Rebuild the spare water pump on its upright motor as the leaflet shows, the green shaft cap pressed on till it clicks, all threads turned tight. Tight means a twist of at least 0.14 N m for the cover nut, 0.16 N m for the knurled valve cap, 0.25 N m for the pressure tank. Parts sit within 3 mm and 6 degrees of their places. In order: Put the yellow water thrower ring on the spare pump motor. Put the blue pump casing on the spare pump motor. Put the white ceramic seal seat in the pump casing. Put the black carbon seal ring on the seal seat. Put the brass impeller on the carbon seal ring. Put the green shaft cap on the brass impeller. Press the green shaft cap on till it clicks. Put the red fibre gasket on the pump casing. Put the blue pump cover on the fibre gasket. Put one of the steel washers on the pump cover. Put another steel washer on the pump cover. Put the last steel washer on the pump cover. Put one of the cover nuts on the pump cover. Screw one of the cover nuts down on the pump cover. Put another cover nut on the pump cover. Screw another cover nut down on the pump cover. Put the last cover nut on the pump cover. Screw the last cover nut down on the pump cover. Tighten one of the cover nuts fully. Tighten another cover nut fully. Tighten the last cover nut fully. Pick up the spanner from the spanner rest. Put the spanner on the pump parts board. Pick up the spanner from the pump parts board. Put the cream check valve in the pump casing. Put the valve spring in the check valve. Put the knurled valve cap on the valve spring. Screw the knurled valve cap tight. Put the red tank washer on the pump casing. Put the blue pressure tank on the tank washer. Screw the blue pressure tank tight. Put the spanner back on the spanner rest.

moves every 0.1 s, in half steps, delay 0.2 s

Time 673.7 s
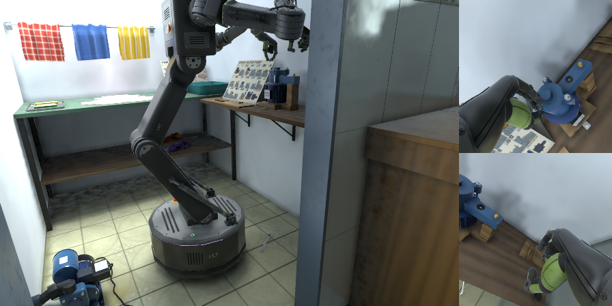C518 R577495581499600500587501550023t517521606i517573607m506544574r490540566l479539560e548472498 L559498653499600500402499481008t514466624i523442625m507444626r490459562l478460556e483473697

L555514445500502497500
L551516449
L536528462
L521540476
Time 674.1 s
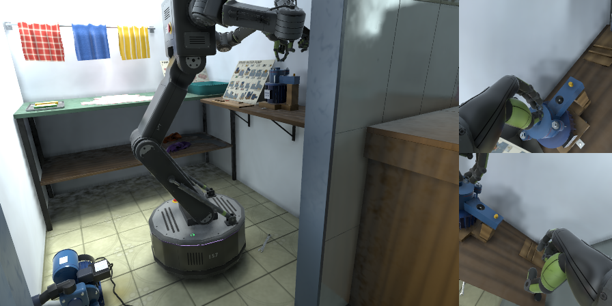C518 R577495581499600500587501550023t517521606i517573607m506544574r490540566l479539560e548472498 L572500641500600500402500482008t514466624i523442625m507444626r490459562l478460556e495474687

L508544491e502516490
L500538500
L497522503
Lt501497500
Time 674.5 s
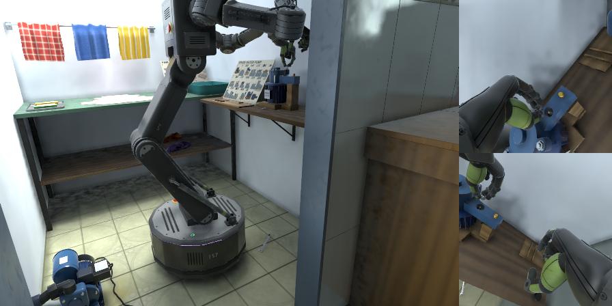C518 R577495581499600500587501550023t517521606i517573607m506544574r490540566l479539560e548472498 L577510636500600500402500482008t514466624i523442625m507444626r490459562l478460556e496478683

hold
hold
hold
L496498501
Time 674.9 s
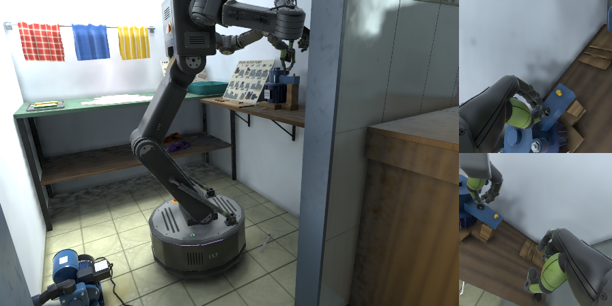C518 R577495581499600500587501550023t517521606i517573607m506544574r490540566l479539560e548472498 L577511637500600500402500482008t515466625i523442625m507444626r490459562l478460556e496478684

L494498503
hold
hold
hold
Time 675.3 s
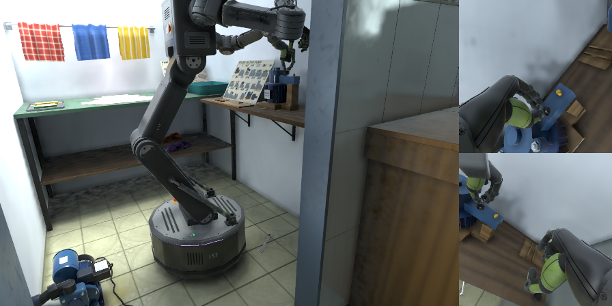C518 R577495581499600500587501550023t517521606i517573607m506544574r490540566l479539560e548472498 L576511637500600500402500482008t515466625i523442625m507444626r490459562l478460556e496478684

L496510501
L496524501
L497528503
L497522503
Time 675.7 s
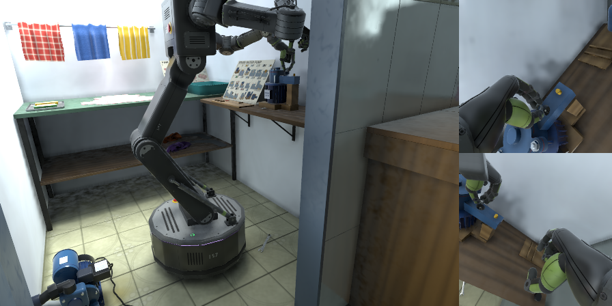C518 R577495581499600500587501550023t517521606i517573607m506544574r490540566l479539560e548472498 L576513637500600500402500482008t515466625i523442625m507444626r490459562l478460556e495480684

L497512503
hold
L497498500
hold
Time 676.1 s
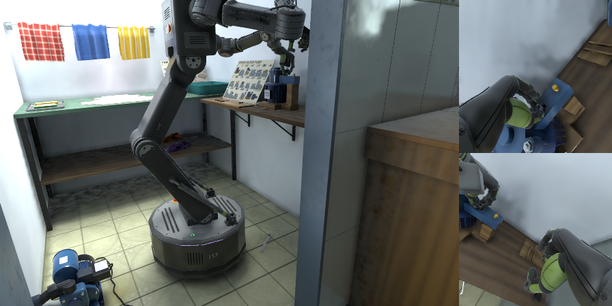C518 R577495581499600500587501550023t517521606i517573607m506544574r490540566l479539560e548472498 L576517637500600500402500482008t515466625i523442625m507444626r490459562l478460556e494481684

hold
hold
L497500500
L499504499
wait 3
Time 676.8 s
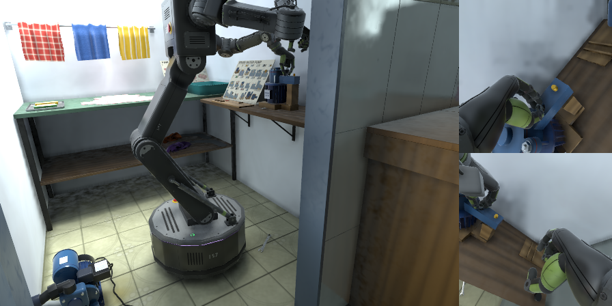C518 R577495581499600500587501550023t517521606i517573607m506544574r490540566l479539560e548472498 L576517637500600500402500482008t515466625i523442625m507444626r490459562l478460556e494482683

Lt501498500i500501500m500501500
Lt499500500i500501500m500501500
Lt500502500i500498500m500498500
Lt500505500i500496500m500496500
Lt500507500i500492500m500491500r500500501l500500501
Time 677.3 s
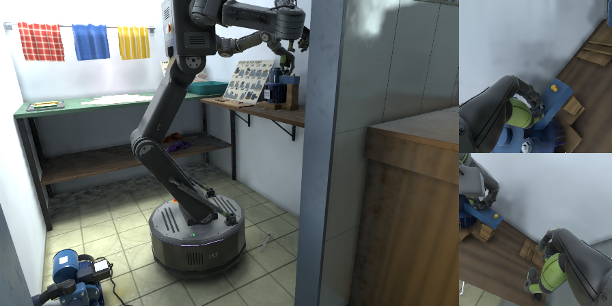C518 R577495581499600500587501550023t517521606i517573607m506544574r490540566l479539560e548472498 L576517637500600500402500482009t515466625i524442626m507443626r490459562l478460556e494482683

Lt500507500i500494500m500492500r500500502l500500502
Lt500504500
Lt501500500r500500502l500500502
Lm499499500r500500502
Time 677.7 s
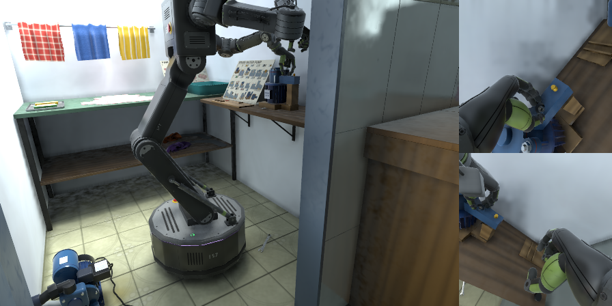C518 R577495581499600500587501550023t517521606i517573607m506544574r490540566l479539560e548472498 L576518637500600500402500482023t515473625i523435625m507435626r490459564l478460558e494482683

Lt500498500
Lr500500502
Lm500501500l501501501
hold
L497488503i501500500
L497470503
L497454500
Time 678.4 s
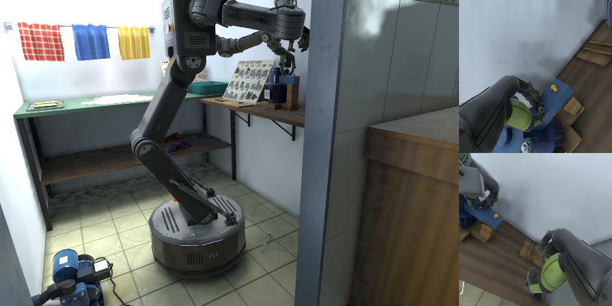C518 R577495581499600500587501550023t517521606i517573607m506544574r490540566l479539560e548472498 L576517637500600500402500482021t515471625i524435625m506435626r490459566l479461560e494481683

L497446497
L497440500i499500500
L497438500
L497442500
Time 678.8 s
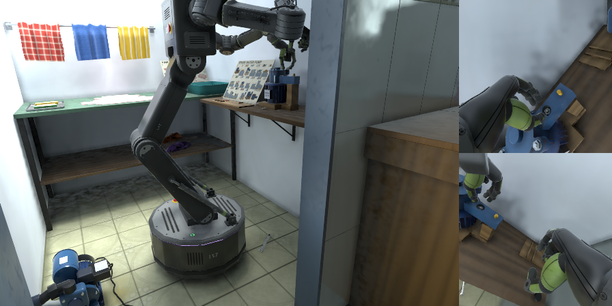C518 R577495581499600500587501550023t517521606i517573607m506544574r490540566l479539560e548472498 L576506637500600500402500482021t515471625i524435625m506435626r490459566l479461560e496477684

L497452500e510472499
L499468501e507474502
L499484501e504488499
hold
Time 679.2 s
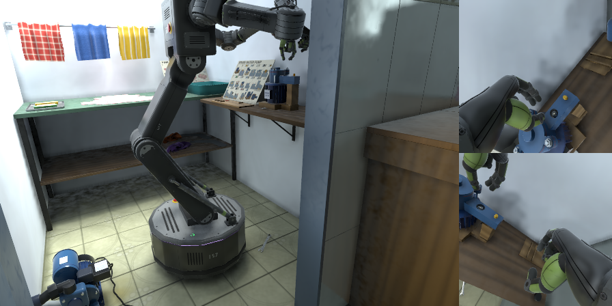C518 R577495581499600500587501550023t517521606i517573607m506544574r490540566l479539560e548472498 L576496637500600500402500482021t515471625i523435625m506435626r490459566l479461560e498471684

hold
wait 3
Lt500504501i500494502m500503497
Lt500516502i498481503m499515485
Lt500530501i497468501m499521468
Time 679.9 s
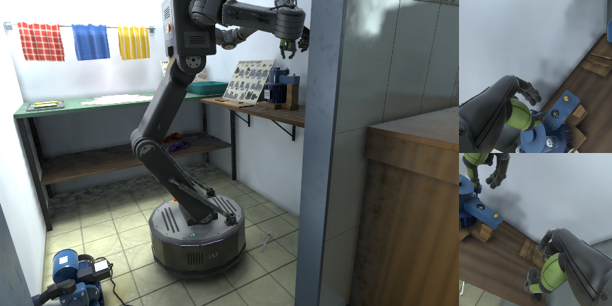C518 R577495581499600500587501550023t517521606i517573607m506544574r490540566l479539560e548472498 L576496637500600500402500482022t515472625i523434626m506436625r490459566l479461560e498471684

Lt500534498i494468497m500517457
Lt500526496i494478495
Li495490497m501500482
Lm501499493
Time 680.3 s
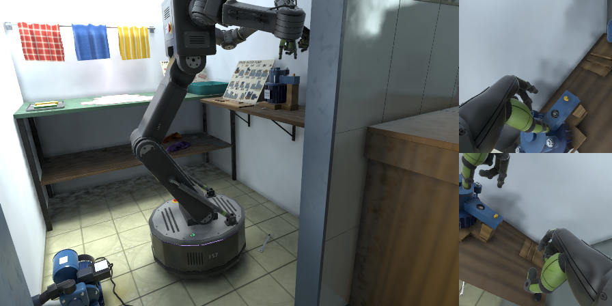C518 R577495581499600500587501550023t517521606i517573607m506544574r490540566l479539560e548472498 L576496637500600500402500482059t515503626i519401626m505457586r490459566l479461560e498471684

hold
hold
Rt500499503i499503505
Rt501491512i497512514
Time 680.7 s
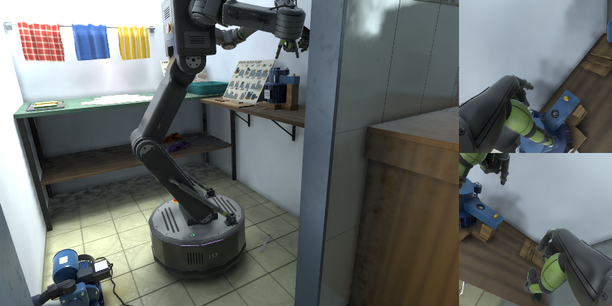C518 R577495581499600500587501550023t517521606i517573607m506544574r490540566l479539560e548472498 L576496637500600500402500482071t515512623i516394624m506456575r490459566l479461560e498471684

Rt501480517i498524516
Rt500472513i500526510
Rt500476506i501516504
Rt499486500i501507500
Rt498495499i500503499
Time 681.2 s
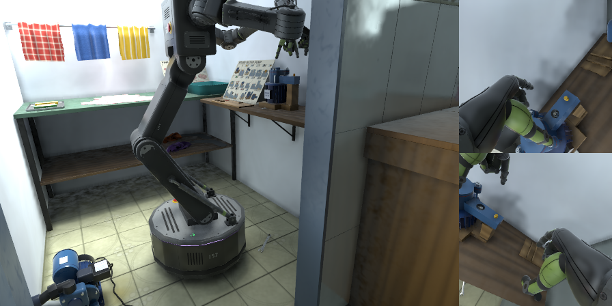C518 R577495581499600500587501550060t517497624i515600624m506544574r490540566l479539560e548472498 L576496637500600500402500482071t515512623i516394624m506456575r490459566l479461560e498471684

Rt498498499i500502499
Rt498499500
Ri500501500e500518508
Re497542521
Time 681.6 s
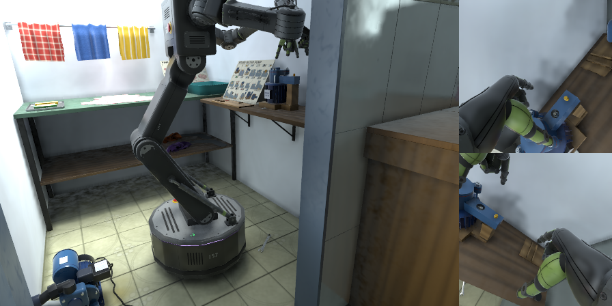C518 R577495581499600500587501550071t516488623i515605623m506544574r490540566l479539560e548472498 L576496637500600500402500482071t515512623i516394624m506456575r490459566l479461560e498471684

Re494558529
Re492560536
Re491560541
Re489560545
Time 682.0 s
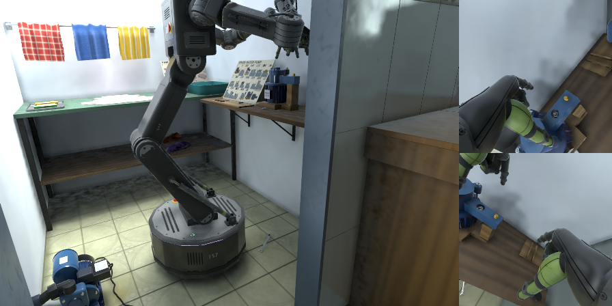C518 R577495581499600500587501550072t515488623i515606623m506544574r490540566l479539560e546482503 L576496637500600500402500482071t515512623i516394624m506456575r490459566l479461560e498471684

Re487558549
Re486550547
hold
hold
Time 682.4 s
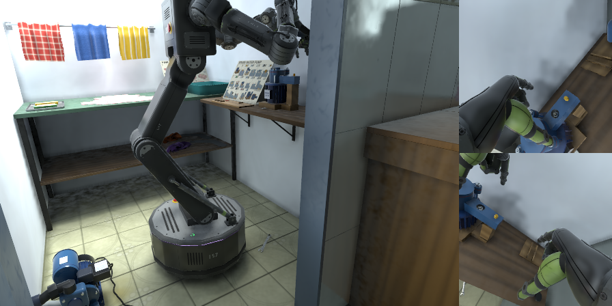C518 R577495581499600500587500550072t515488623i515606623m506544574r490540566l479539560e544495512 L576496637500600500402500482071t515512623i516394624m506456575r490459566l479461560e498471684

hold
hold
hold
hold
hold
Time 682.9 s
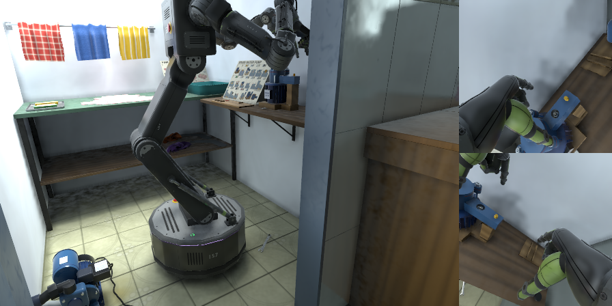C518 R577495581500600500587500550072t515488623i515606623m506544574r490540566l479539560e543495513 L576496637500600500402500482071t515512623i516394624m506456575r490459566l479461560e498471684

R504512486500504500500t500510502i500483502e494498478 L482502516t500485501i499516501
R512528471500508500500t500512502i500482502e486496454 L463506533500498500500t500483499i499518498
R520546453500512500500t500513501i500484501e471504437 L443510554500496500500t501485497i500515496
R529558439501514499500t500510500i500489500 L427514568500494500500t500490491i501514483
R535574425501518499500t500509499i500489500 L415520584499494501500t501489484i501511485
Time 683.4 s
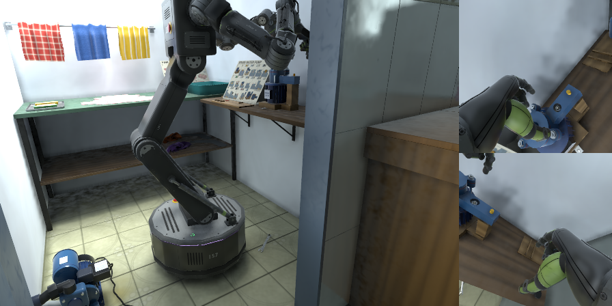C518 R580501575499600499589501545052t515499625i515588625m506544574r490540566l479539560e540495505 L570498643501600500402501480046t515495623i515412622m506456575r490459566l479461560e492473690

R540582416500520500500t500510500i500495500 L408524593499494501500t501490486i501510489
R542586412500522500500t500511500i500495500e441520443 L407528597501492501500t501490491i501502497
R543588410499524499500t500503500i500496500e443518454 L408534598501492501500t500496497i501503500
R542590409499522499500t501510499i501486498m500500498r500501498l500500498e448512460 L411536598500492500500t500497499i500501499
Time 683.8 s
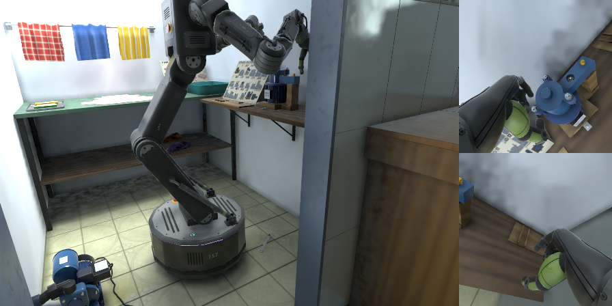C518 R589520556499600500595501530034t515513625i515579626m506544574r490540566l479539560e528499490 L549504665500600500403500474026t516482607i516425608m506456575r490459566l479461560e470476704

R543586410501522499500t500502500i500499500m500499500r500501500l500500499e457506466 L412536600499492501500t500497499i500504499m500500499r500500499l500500499
R540582416501522499500t500501500i500501500r500500501 L411536598499492501500t500498500i500501500l500499500
R535578425499520499500t499499500i499507501m500500501l500500501 L412536600500492500500t500497499i501505499m500500499l500500499
R526574445499514499500 L412536600500492500500t500500501i500499500m500500501l500500501
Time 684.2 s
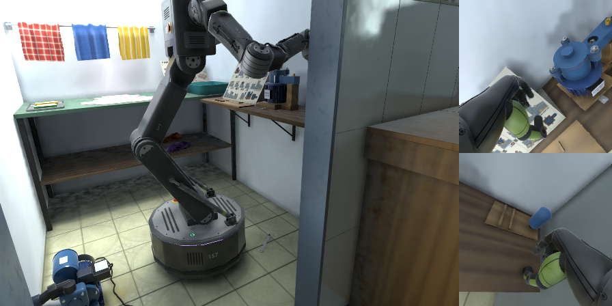C518 R597537539499600501599501516028t515516624i515574625m506543574r490541565l479539559e518500483 L532511684500600500405500469022t516479606i517428607m506456574r490459566l479461559e441471712

R513568470t500501500 L411538598500492500500t500501500i500499500
R506556489 L413546594500490500500r500500501
R501544499499502499500 L417558590501490501500
R499524501 L423574582501488501500m500500499
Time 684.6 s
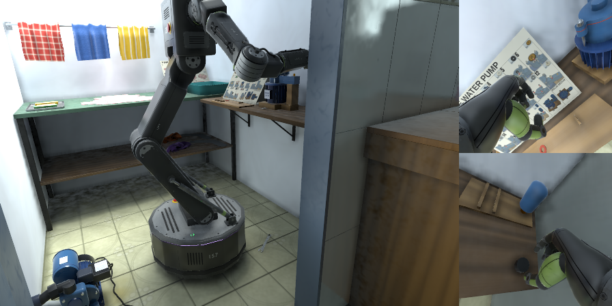C518 R601551531500600500599500510029t515516624i515577626m506544574r490540566l479539560e515504484 L514521705500600500407500464022t516479606i517427607m506456575r490459566l479461560e417458711

L428588570501484499500
R499498499 L436594557501484499500
R499498499 L446592548500486500500
L463582533500490500500
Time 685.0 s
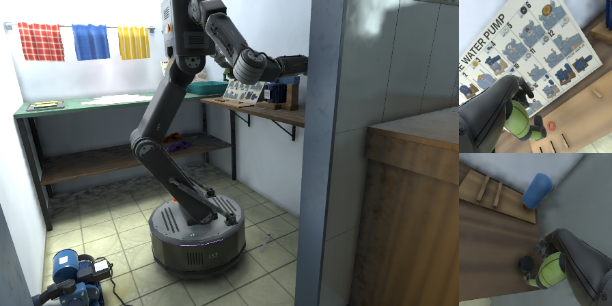C518 R601555531500600499600500509029t515516624i515577626m506544574r490540566l479539560e514505485 L499539720500600500411500454023t516479606i517427607m506456574r490459566l479461560e411452709

L476574519500494500500
L490560507
L497544500
L499522499
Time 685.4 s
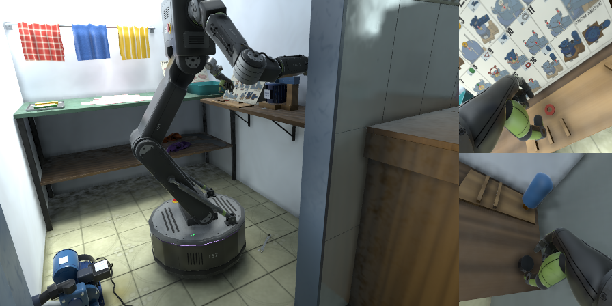C518 R601555531500600499600500509029t515516624i515577626m506544574r490540566l479539560e515505485 L493556725500600499414499450023t516479606i517427607m506456574r490459566l479461560e413458710

L500506497
hold
hold
hold
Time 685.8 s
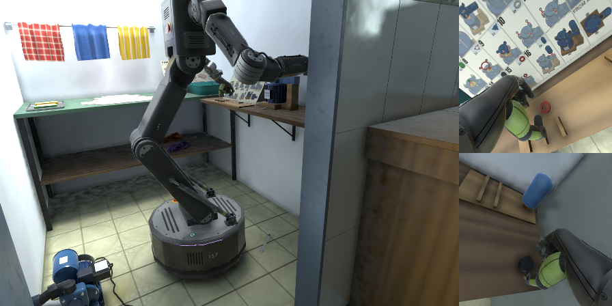C518 R601555531500600499600500509029t515516624i515577626m506544574r490540566l479539560e515505485 L493559725500600499414499450023t516479606i517427607m506456574r490459566l479461560e414460710

hold
hold
L501496499
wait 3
R500510497503500500500
R500522497
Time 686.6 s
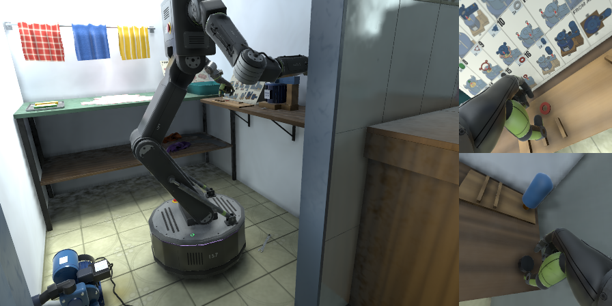C518 R601555531500600499600500509029t515516624i515577626m506544574r490540566l479539560e515505485 L494559725500600499414499450023t516479606i517427607m506456574r490459566l479461560e415460710

R499528496
R499524499
R499520499
R497514500
